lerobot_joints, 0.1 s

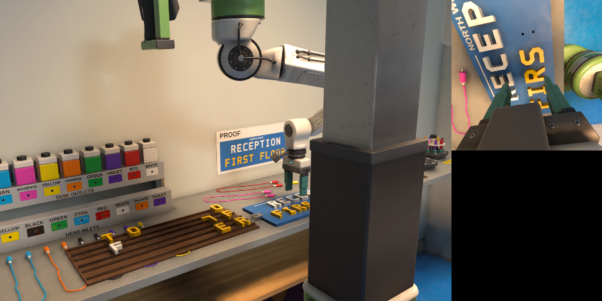R joints 120 83 -126 106 -109 59 -96, 446 -332 932, 0 0 -100, -100 0 0, 64. Torso joints 605. Base. Camera -552 637 1406, 81 -54 -23, -56 -83 -2
{"j1.pos": 120.5, "j2.pos": 83.0, "j3.pos": -125.7, "j4.pos": 106.5, "j5.pos": -109.5, "j6.pos": 58.7, "j7.pos": -96.3, "grip.pos": 68, "t1.pos": 604.6, "forward.pos": 0.0, "left.pos": 0.0, "turn_left.pos": 0.0}

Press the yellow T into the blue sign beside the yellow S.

{"j1.pos": 116.8, "j2.pos": 80.8, "j3.pos": -125.4, "j4.pos": 114.5, "j5.pos": -115.4, "j6.pos": 63.1, "j7.pos": -83.3, "grip.pos": 68, "t1.pos": 604.7, "forward.pos": -0.1, "left.pos": 0.1, "turn_left.pos": 0.0}
